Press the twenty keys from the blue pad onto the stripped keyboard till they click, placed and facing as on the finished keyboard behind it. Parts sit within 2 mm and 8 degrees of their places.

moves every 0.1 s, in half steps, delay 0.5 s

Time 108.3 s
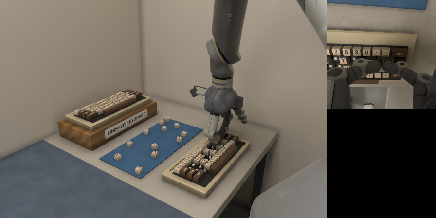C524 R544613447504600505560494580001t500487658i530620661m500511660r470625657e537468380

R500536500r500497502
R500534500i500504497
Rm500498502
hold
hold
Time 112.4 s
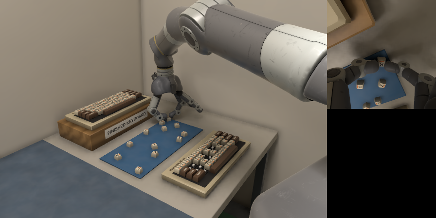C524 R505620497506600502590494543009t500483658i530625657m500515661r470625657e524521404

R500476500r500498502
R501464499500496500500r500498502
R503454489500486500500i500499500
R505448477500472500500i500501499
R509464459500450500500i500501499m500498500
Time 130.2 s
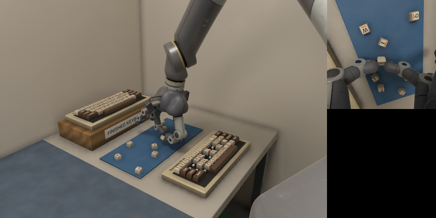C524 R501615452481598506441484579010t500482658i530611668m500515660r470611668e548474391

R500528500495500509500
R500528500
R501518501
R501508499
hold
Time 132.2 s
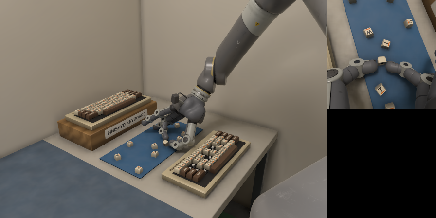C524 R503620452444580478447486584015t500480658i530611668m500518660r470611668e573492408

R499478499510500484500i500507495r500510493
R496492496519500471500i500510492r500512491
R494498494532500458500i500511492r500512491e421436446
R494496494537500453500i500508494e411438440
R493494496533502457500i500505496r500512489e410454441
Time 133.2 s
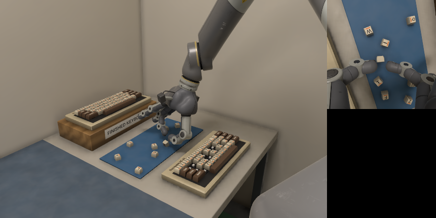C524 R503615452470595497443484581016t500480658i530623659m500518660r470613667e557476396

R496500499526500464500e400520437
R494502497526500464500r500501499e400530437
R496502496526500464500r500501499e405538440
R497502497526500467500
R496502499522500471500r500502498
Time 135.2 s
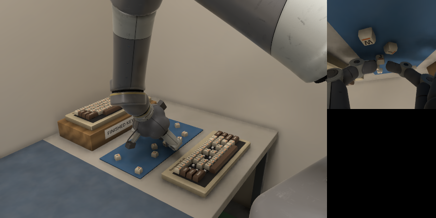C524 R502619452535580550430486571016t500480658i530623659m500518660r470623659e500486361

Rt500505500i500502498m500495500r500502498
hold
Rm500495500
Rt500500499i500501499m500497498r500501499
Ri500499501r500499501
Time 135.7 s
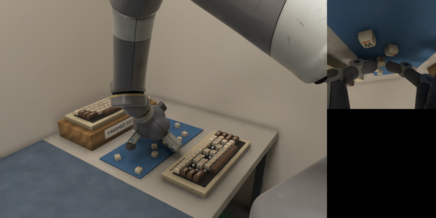C524 R502620452535580550431486571016t500480658i530623659m500518660r470623659e500486361

Ri500497502r500497502
Rt500501499i500497502r500497502
Rt500502499i500497502r500497502
R500494500i500494504r500494504
R500480500i500493505r500493505
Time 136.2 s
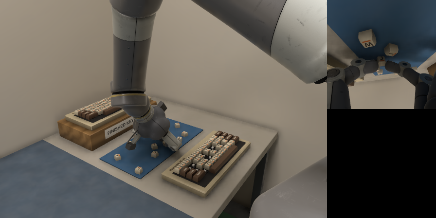C524 R502619452535580550431486571012t500482658i530622660m500517661r470622660e500486361

R500476500
Rm500498499
R500498500
hold
hold
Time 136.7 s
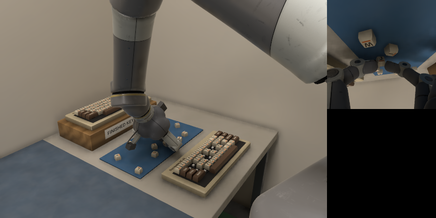C524 R502619452535580550431486571012t500481658i530617663m500516660r470617663e500486361

R503494500490500510500
R504490501482500522500
R506490506475500529500
R504494504472500532500e595458566
R503496506474500533500
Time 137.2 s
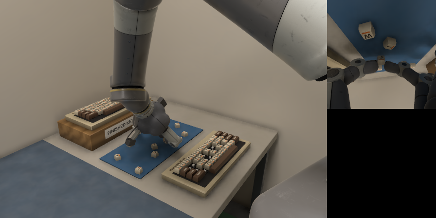C524 R502616452535580550431486571010t500482657i530611667m500515659r470611667e501484360

R504498504474500533500e599478562
R506498506474500533500e599486559
R504498504474500533500e599494559
R504498504474500533500e602504559
R504498504472500535500e602514559
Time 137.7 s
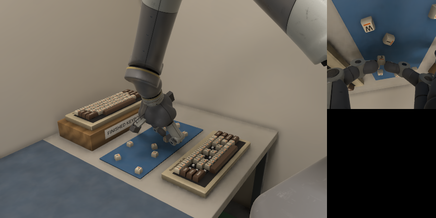C524 R502615452516593533434485573010t500482657i530611667m500515659r470611667e523473375

R504498504470500537500e597524557
R506500506467500543500e595538557
R506502506461500549500e602560564
R504502507463500547500e600570563
R504502507471500539500
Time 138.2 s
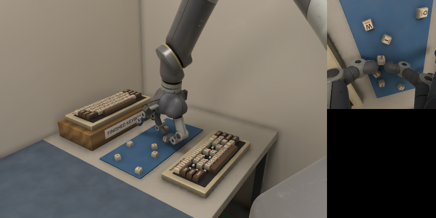C524 R503615452491599513438484577010t500482657i530611667m500515659r470611667e542472387

R503508503481500526500
R500522500
R500526500499502504500
R500520500
R501510499
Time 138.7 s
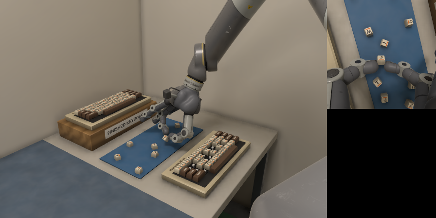C524 R504615453455588483443486581010t500482657i530611667m500515659r470611667e567484403

hold
hold
hold
Rm500499500
Rt500500499m500499500
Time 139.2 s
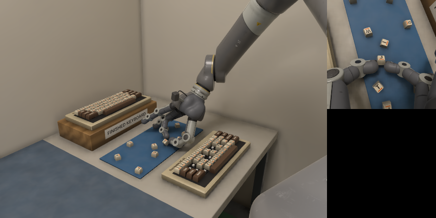C524 R504619453445580476445487583010t500482657i530611667m500515659r470611667e574493408

Rt500498500m500502500
hold
hold
hold
Rm500501500
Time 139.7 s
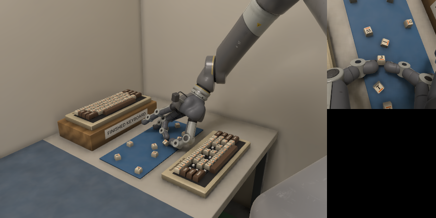C524 R504620453445580477446486583010t500482657i530611667m500515660r470611667e574493409

hold
R500488500
R500468500
R500464500503498494500i500506496r500506496
R499480499508498486500i500509493m500501500r500509493
R494496497515498473500i500510492r500510492
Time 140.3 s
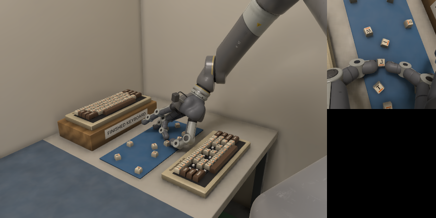C524 R504620453445580477446486583014t500480657i530611667m500517660r470611667e574493409

R493498496522496460500i500508494r500508494
R493496496526496453500i500505496r500505496e397446446
R493496496529496450500i500503497r500503497e403458445
R494498497526498456500e411472451
R496498499522498466500
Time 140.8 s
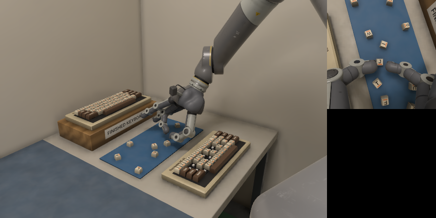C524 R504614453451585480444487582015t500480657i530617663m500518660r470617663e572487405

R497500500514500477500
R497504500505500489500
R500506500
hold
R500500500
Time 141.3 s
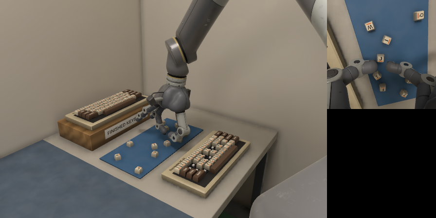C524 R503614452489599501438493578015t500480657i530624657m500518660r470624657e548476393

hold
hold
R500500500500502500500
R500502500500506500500
R497506500500508500500
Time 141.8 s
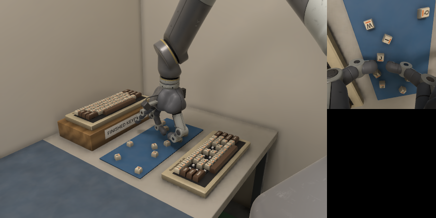C524 R503615453496600505437494578015t500480657i530624657m500518660r470624657e540475389

R497510500500506500500
R500508500
hold
hold
hold
R500510500
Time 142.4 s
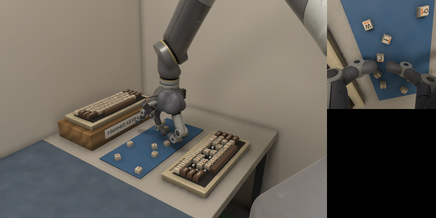C524 R503615453497600505440494580015t500480657i530624657m500518660r470624657e539476389

R501520499500498500500
R501518501
R501510501
R500504500
hold
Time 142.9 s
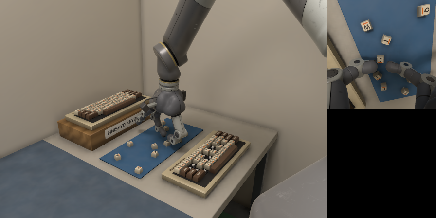C524 R503617453497600505441494581015t500480657i530624657m500518660r470624657e539476389

hold
hold
Rt500505500m500495500
hold
hold
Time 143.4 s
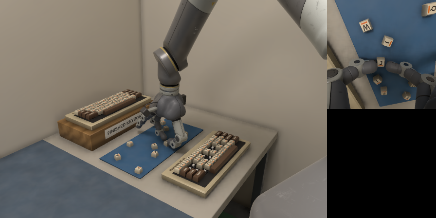C524 R503620453497600505440494580015t500480657i530624657m500518660r470624657e538478391

Rt500500501m500499500
Rt500500499i500498502m500497498r500498502
R500500500i500497503r500497503
R500498500t500501499i500496504r500496504
R500494500i500494505m500497499r500494505
R500490500i500493506r500493506
R500486500i500493505r500493505
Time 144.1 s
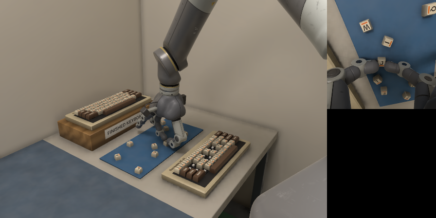C524 R503620453497600505440494580009t500483658i530624657m500515660r470624657e538478391

R500484500i500494504r500494504
R501482499
R511472494500508500500
R527454487500526500500
R548454474500548500500
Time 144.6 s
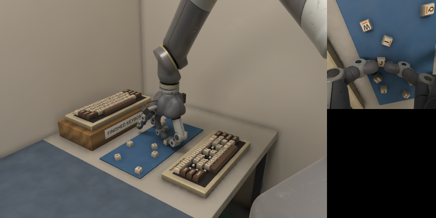C524 R503618453497600505440494580009t500482658i530617663m500514660r470617663e538478390

R567474462501568501500
R580494457500580500500
R583500457500584500500
R584500459501584499500
R583500457500582497500
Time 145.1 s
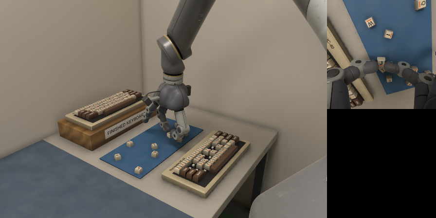C524 R507610451497600506452494588009t500482658i530612667m500514660r470612667e540472386

R573504462499572499500
R555512472500556500500
R534512482500536500500
R514506491
hold
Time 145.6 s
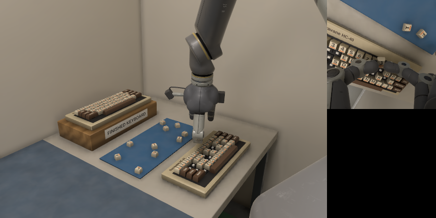C524 R529608439502600508527492596009t500482658i530612667m500514660r470612667e541462375

hold
R500512500
R500524500
R500522500
R500512500
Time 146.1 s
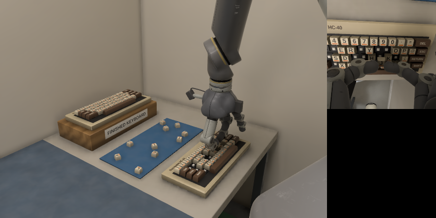C524 R540610433504600506560493579009t500482658i530612667m500514660r470612667e541460372

R501504499
hold
hold
Rm500498500
Rt500501500m500499500
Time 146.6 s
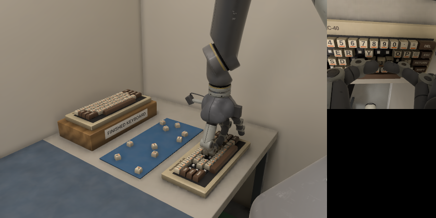C524 R540614433504600506560493580009t500482658i530612667m500515660r470612667e540462374

Rt500499500m500501500
R501496501
R501492501497500500500
Ri500504498m500501500r500504498
Ri500508494r500508494
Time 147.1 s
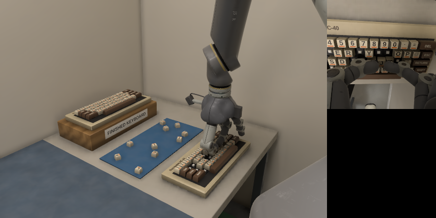C524 R540614433504600506560493580009t500483657i530612667m500515660r470612667e540462375

R499498501i500509493r500509493
Ri500507494r500507494
R500500500t500504501i500506495m500496500r500506495
Rm500495500
Rt500505501m500495500
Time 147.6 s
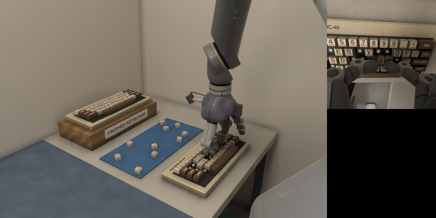C524 R540613433504600505560494580011t500482657i530615665m500516660r470615665e541462375

Rt500504500m500495500
Rt500504500m500495500
Rt500504500
Rt500500499m500499499
R500510500t500501499i500498501m500498499r500498501
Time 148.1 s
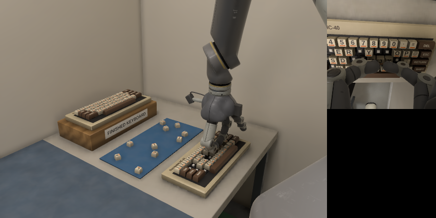C524 R540613433504600505560494580005t500485658i530624657m500512660r470624657e541462375

R500520500i500497502r500497502
R500528500i500497502r500497502
R501536501i500499502r500498502
R501536501500500500500
Ri500499501
hold
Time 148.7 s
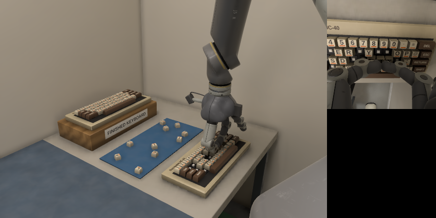C524 R540614433504600505560494580000t500488658i530624658m500509660r470624658e541463375

hold
R500498500t500499504m500499503
R497466503t500496504i500502498m500503503r500502498
R483460517501494499500t500492502i500504497m500508501r500504497
R467468532501486499500t500492501i500504497m500509500r500504496
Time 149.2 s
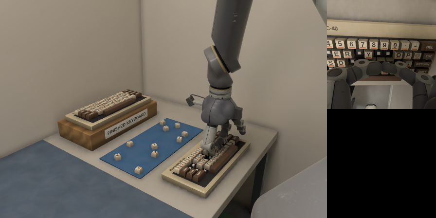C524 R540615433503600505560494580000t500489654i530621661m500508657r470620660e541463377

R445488555500478500500
R425502572500472500500t500497500
R421520577500470500500r500504496
R422536572500470500500r500505496
R439540561500476500500
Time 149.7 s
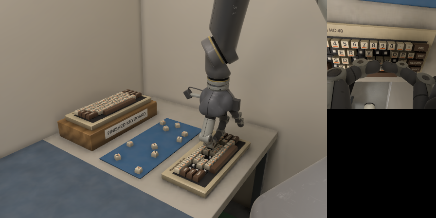C524 R537609436503600506557493582006t500484658i530624658m500513660r470624658e541461373

R457532545501484501500r500504496
R479516522501492501500r500501499
R494504506
hold
R501498499501500501500
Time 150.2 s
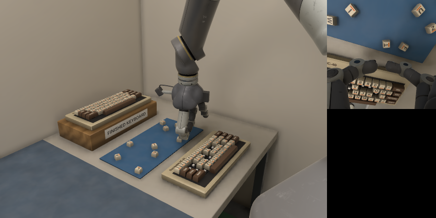C524 R518613455503600505534494594015t500480658i530625657m500518660r470623659e534472383

hold
R500502500
R500510500
R501518499
R501518499
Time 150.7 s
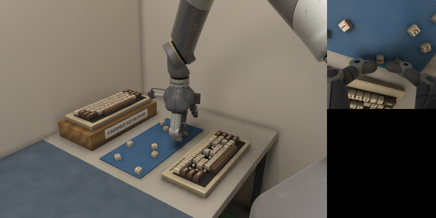C524 R514617459502600506529494596015t500480658i530625657m500518660r470625657e531479387

R500512500
hold
hold
hold
Rt500505500m500495500
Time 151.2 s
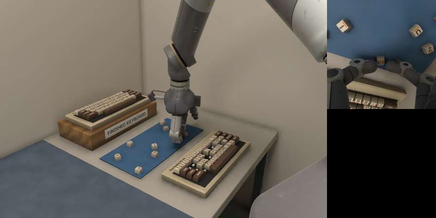C524 R514619459502600506529494596015t500480658i530625657m500518660r470625657e531479388

hold
Rm500495500
Rt500501500m500498500
Rt500500499i500499501m500497498r500498502
Ri500496503r500495504
R500500500t500501499i500495504m500496498r500495505
R501496499t500502499i500496504r500495504
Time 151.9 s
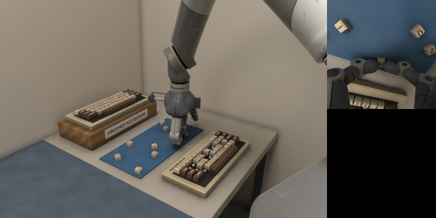C524 R514620459502600506529494596009t500483658i530625657m500515660r470625657e531480388

R500490500i500493505r500494504
R500486500
R500484500i500495504r500495504
R500482500
R503472497500508500500i500498502
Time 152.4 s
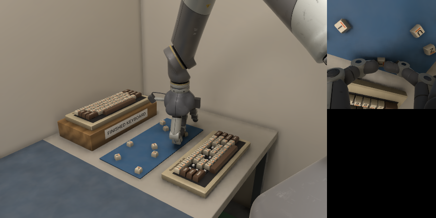C524 R514620459502600506529494596009t500482658i530621660m500514660r470620661e531480388

R507454487500520500500
R512454476500540500500i500500499
R518474464500562500500
R522494454499578499500i500500499r500501499
R524500451499586499500
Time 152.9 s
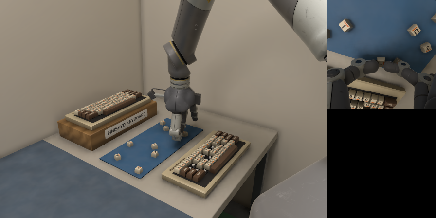C524 R514616459502600506529494596009t500482658i530614666m500514660r470614666e532478387

R526500450501590499500
R526500447501592499500i500499501m500497499r500499501
R527500446499592499500
R527500449499592499500
R526502450499588499500r500501499
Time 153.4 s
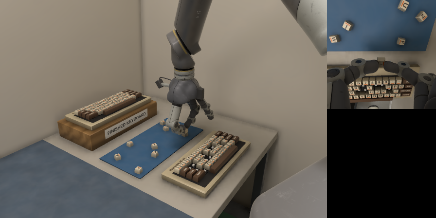C524 R518608451504600505569494572009t500482658i530613666m500514660r470613667e529471377

R523500453499582499500e484496473
R520504461499568499500e488498480
R515512473499548499500r500499500e487504490
R508512486499528499500
R504506496
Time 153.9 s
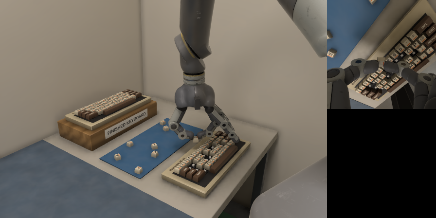C524 R526608435507600499599493484009t500482658i530612667m500514661r470612667e520468366

hold
hold
hold
R497512500
R496524499
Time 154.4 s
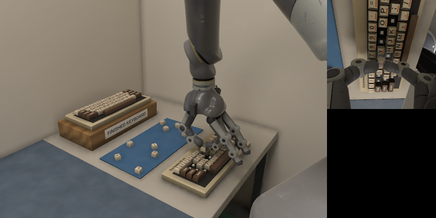C524 R530610427506600496580493441009t500482658i530612667m500514661r470612666e518469363

R497522500
R500512500
hold
hold
Rt500501500m500498499
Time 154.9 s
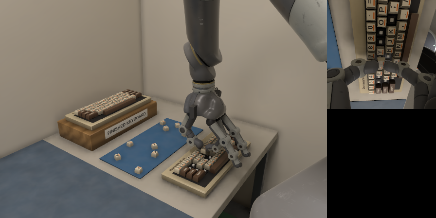C524 R529613427506600495580492440009t500482658i530612667m500514661r470612666e517471364

Rt500500501m500499500
R501500499501502501500t500498500m500502500
R501494499
R503492497501500501500
Rt500500501i500505497r500505497
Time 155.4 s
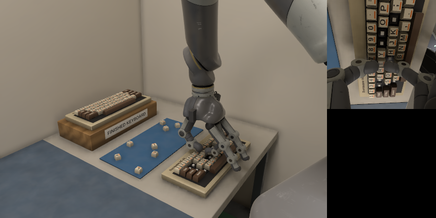C524 R529614427506600495580492440009t500483658i530612667m500514661r470612666e516471365

Rt500501500i500509494r500508494
Ri500510493m500500499r500509493
Ri500507494r500507494
Rt500505500i500504496m500494499r500506495
Rm500495500
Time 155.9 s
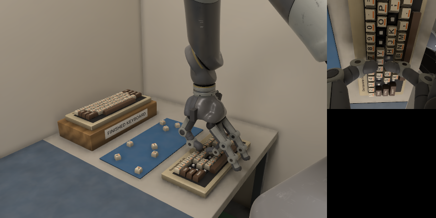C524 R530613427505600496580494440012t500481658i530612667m500516661r470612666e517470364

Rm500495500
Rt500504500m500495500
Rt500504500m500495500
Rt500504500
R500506500t500500499m500499499
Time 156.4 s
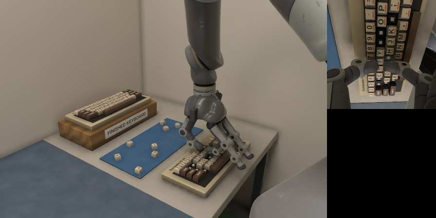C524 R530613427505600496580494440007t500484658i530621661m500514660r470623658e517470364

R500514500t500500499i500504497m500498499r500498502
R500524500i500503497r500497503
R500532500i500502498
R500536500r500497502
Ri500498501
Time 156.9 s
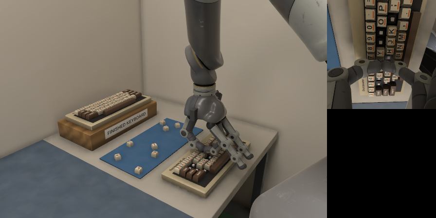C524 R530613427505600496580494440000t500488658i530620661m500509661r470625657e517470364

Rr500499501
R501530499
hold
R501512499i500501500m500498503
R501480499t500495504i500502499m500502503r500501499
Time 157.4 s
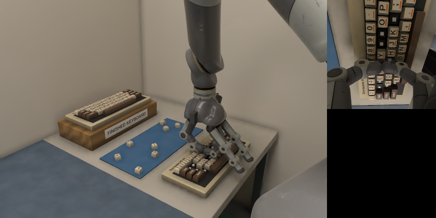C524 R529615427504600497580495440000t500489654i530622659m500510657r470621660e517471366

R493460513499490499500t500492503i500503497m500508502r500503497
R481462534499474499500t500492501i500503497m500509500r500504496
R465480566499456499500t500494501
R450496599500438500500
R441500613500426500500
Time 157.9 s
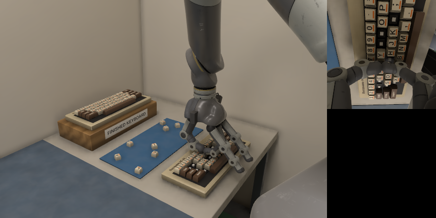C524 R529614427504600497580495440000t500489656i530621660m500509659r470621661e517471366

R440500614500422500500
R439510616501422501500
R439530616501424501500
R447540602501434501500
R459536577503448503500
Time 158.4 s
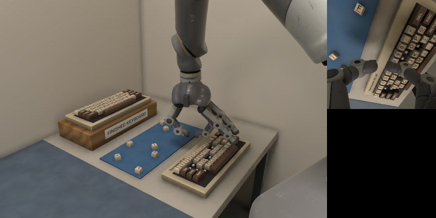C524 R520608444506600498597494476015t500480658i530624657m500518660r470624657e518473369

R474524547503466503500
R489510520
hold
hold
R500498500501500501500
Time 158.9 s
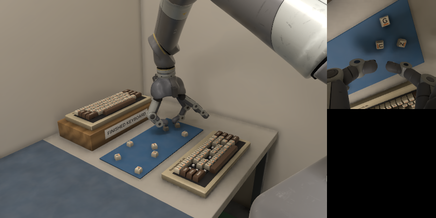C524 R505614474507600502590493543015t500480658i530624657m500518660r470625657e519492389

R500500500
R501506499
R503516500
R503520500
R501516501
